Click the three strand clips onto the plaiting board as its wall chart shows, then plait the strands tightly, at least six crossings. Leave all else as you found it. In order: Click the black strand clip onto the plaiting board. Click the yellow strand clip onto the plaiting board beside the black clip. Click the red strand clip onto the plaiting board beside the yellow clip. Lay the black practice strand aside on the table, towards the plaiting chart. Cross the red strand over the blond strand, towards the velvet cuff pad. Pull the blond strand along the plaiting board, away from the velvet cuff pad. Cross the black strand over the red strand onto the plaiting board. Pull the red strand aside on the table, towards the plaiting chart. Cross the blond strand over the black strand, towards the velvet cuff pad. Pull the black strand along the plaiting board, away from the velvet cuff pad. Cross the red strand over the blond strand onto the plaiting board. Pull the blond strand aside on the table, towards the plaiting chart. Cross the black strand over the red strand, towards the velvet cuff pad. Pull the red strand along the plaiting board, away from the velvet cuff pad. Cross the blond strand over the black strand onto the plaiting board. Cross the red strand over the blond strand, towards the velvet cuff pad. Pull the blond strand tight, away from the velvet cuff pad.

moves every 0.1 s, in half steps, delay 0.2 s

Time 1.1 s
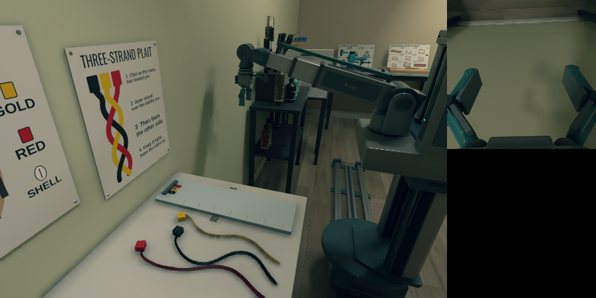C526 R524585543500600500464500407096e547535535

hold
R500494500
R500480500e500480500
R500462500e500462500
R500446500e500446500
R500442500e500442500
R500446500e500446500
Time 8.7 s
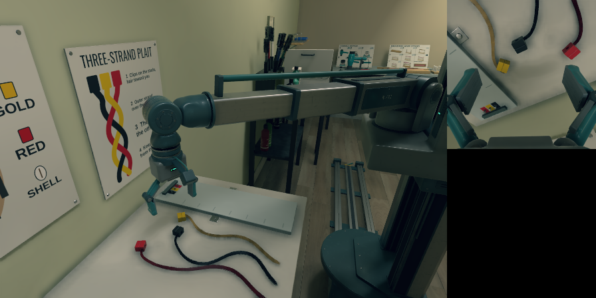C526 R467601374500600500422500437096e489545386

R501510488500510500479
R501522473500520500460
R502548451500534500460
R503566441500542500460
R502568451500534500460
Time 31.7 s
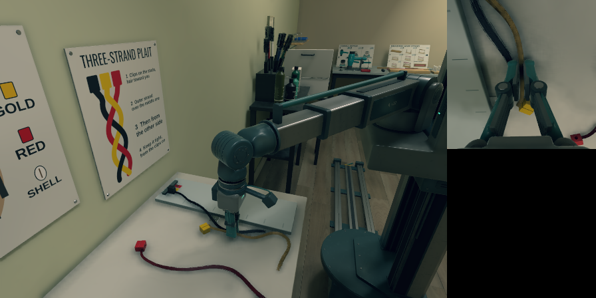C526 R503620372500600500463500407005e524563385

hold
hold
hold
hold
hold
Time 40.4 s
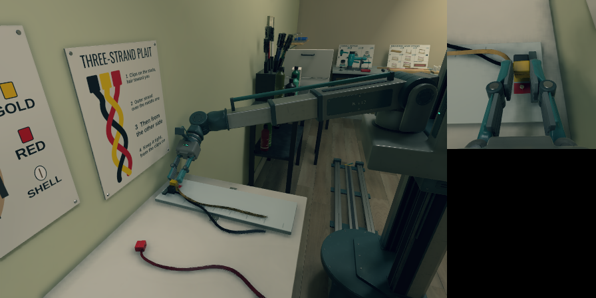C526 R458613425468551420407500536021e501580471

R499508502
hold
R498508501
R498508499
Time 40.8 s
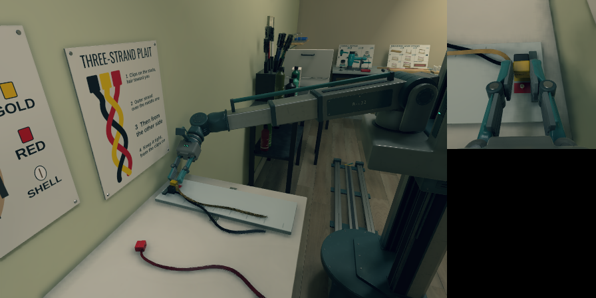C526 R459613426468549419407500536021e501582472

R499510498
R501510498
R502510499
R500512500
R500516500
R498520499
R498522499
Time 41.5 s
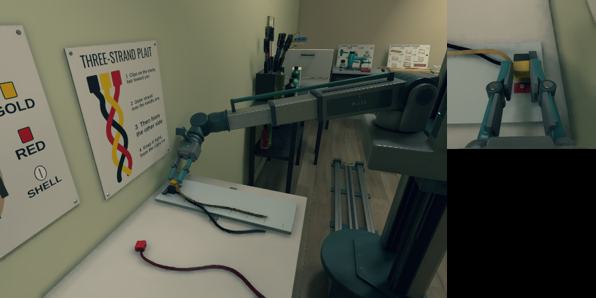C526 R459614426468549419407500537021e501582472

hold
hold
R499520496
hold
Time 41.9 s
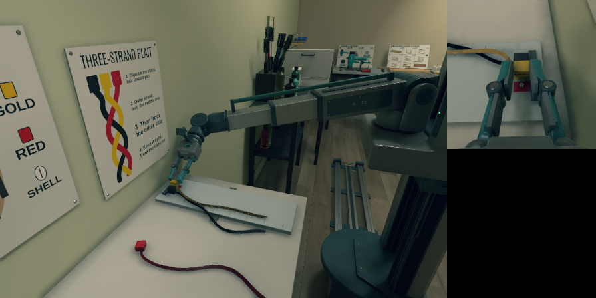C526 R459614426468548419407500537021e501583472

hold
R499508496
R499500496
R500502494
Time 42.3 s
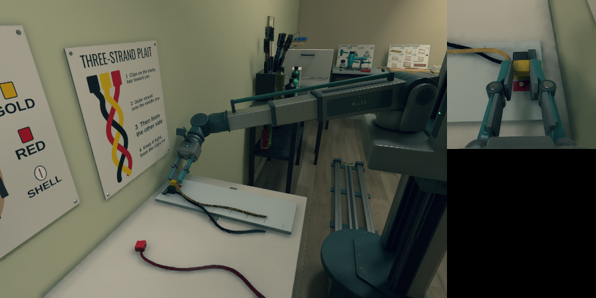C526 R459614426468548419407500537021e501583472

R499504496
hold
R501504498
R499504498
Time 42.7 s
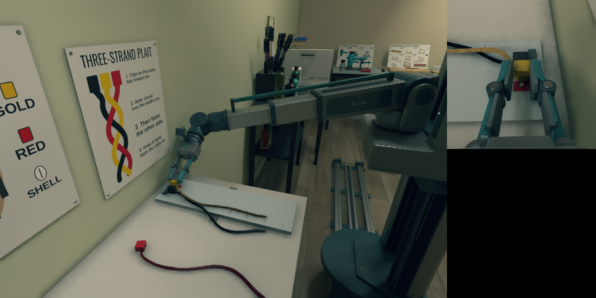C526 R458614426468550420407500537021e501581472

R497504495
hold
R500504494
R502506494
hold
R501508496
R499512496
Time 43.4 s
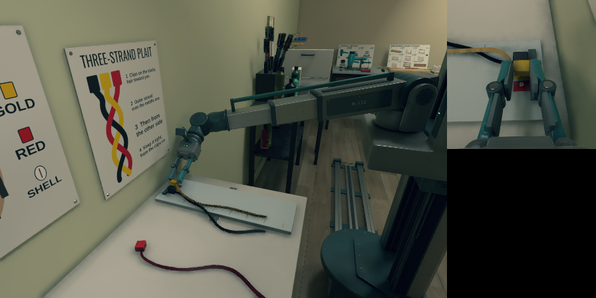C526 R459614426468550420407500537021e501581472

R499516496
R499518496
R499520496
hold
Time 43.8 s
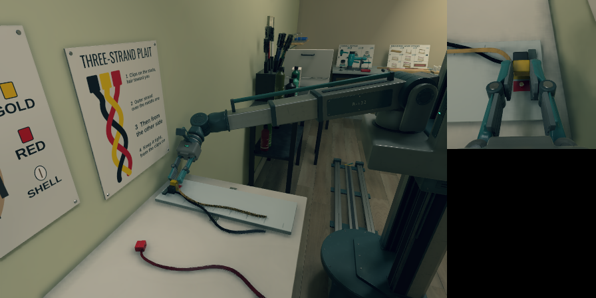C526 R459614426468549419407500537021e501582472

hold
R499512496
R500504494
R500498494
R499490496
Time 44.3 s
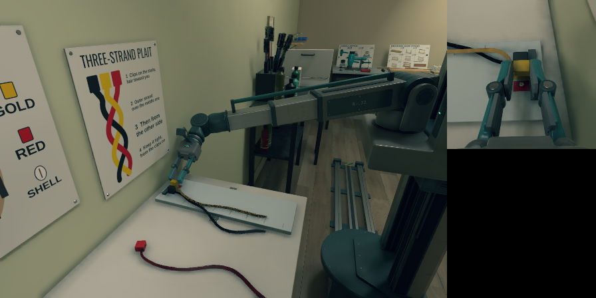C526 R459614426468548419407500537021e501583472

R499490496
hold
hold
hold
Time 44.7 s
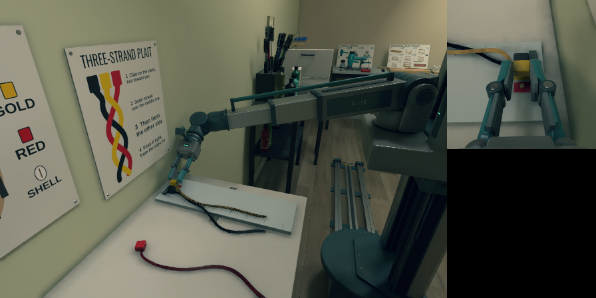C526 R459613426469551420407500536021e501581471

R499500498512500495500
R499500498521500491500
R501502498520500493500
R500504500
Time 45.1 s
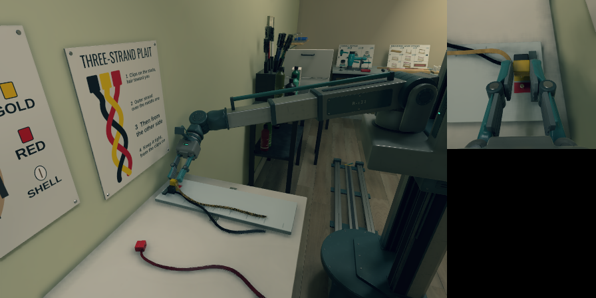C526 R458613426469552420407500536021e501580471

R499508502
R499510502
hold
R501504502
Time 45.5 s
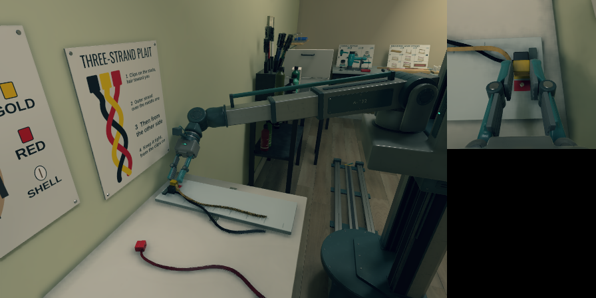C526 R458613425471560425407500536021e500576468

R499504502
R498504501
R496504499
R499504498
R501504498
hold
R500508500
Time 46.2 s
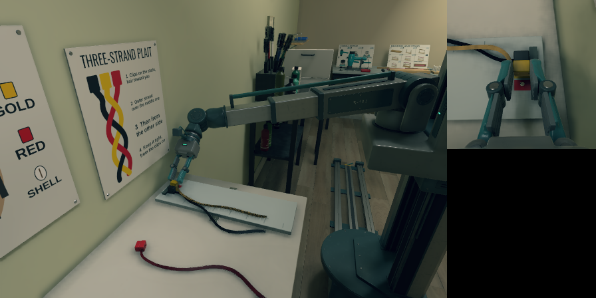C526 R459614426471559425407500536021e500577468

R500510500
R498514501
R498516499
R498518499
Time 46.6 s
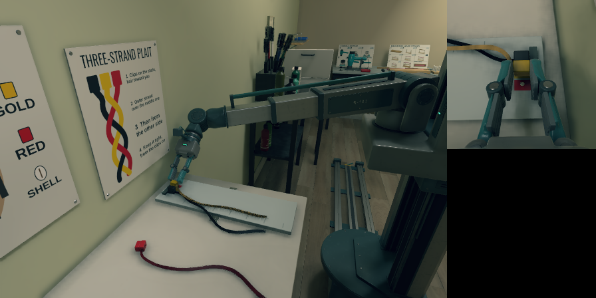C526 R459614426470559425407499536021e500577468

hold
hold
R498508499
R498500499505500497500
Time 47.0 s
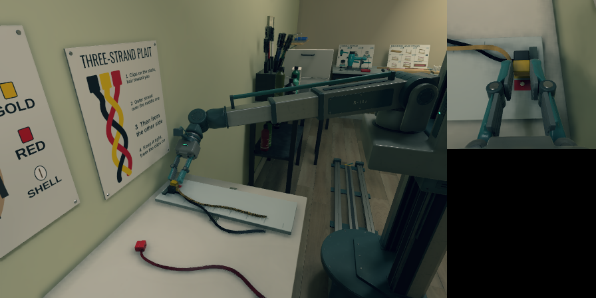C526 R459614426470558424407500536021e500578469

R498502499
R498498499
R500500500
R502502501
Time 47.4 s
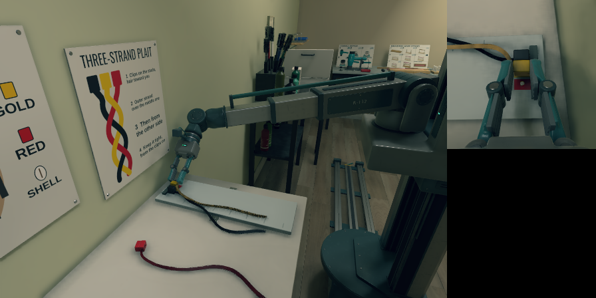C526 R459614426471560426407500536021e500577468

hold
R499500502
R498500501
R496500501
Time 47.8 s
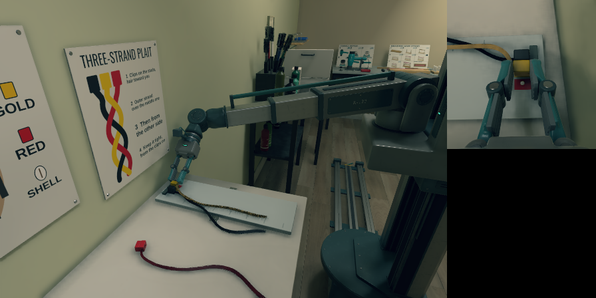C526 R459614426471560425407500536021e500577468

R497500497
R497502497
R499504498
R500506500
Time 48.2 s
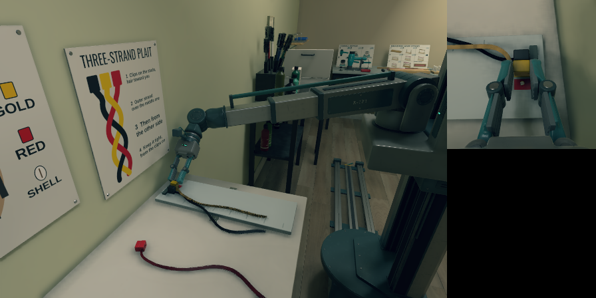C526 R459614426471560425407500536021e500577468

R500510500
R500510500
hold
hold
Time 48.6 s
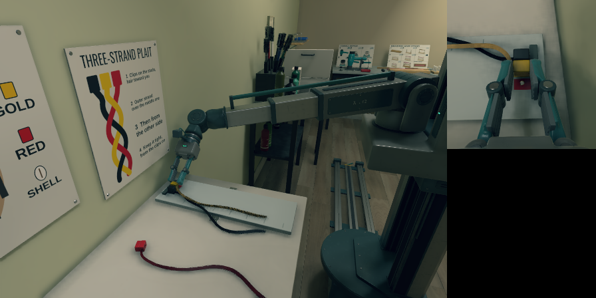C526 R459615425471560425407500536021e500578468

R498510499
R500516500
R498520499
R498522499
hold
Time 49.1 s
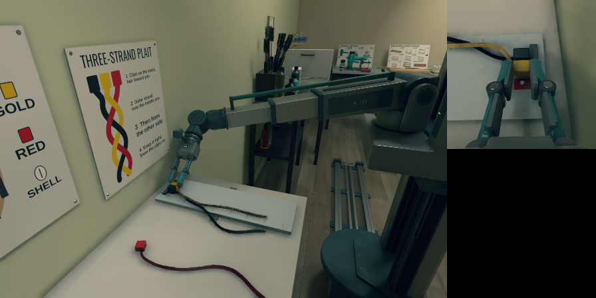C526 R459616426470559425407500536021e500579468

hold
R498514499
R499508498
R499502498
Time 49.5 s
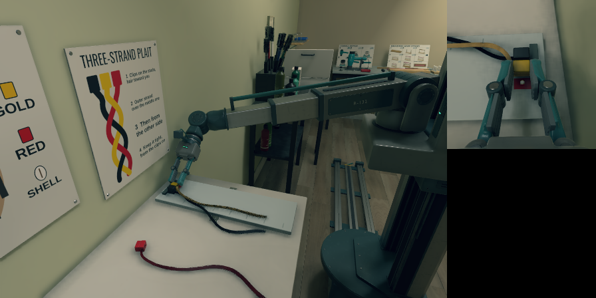C526 R459616426470558424407500537021e500580469

R499496498
hold
hold
R500496500500500500513
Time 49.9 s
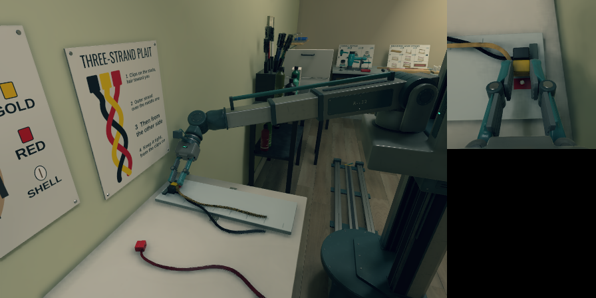C526 R459616426471560425407500537021e500579468

hold
hold
hold
hold
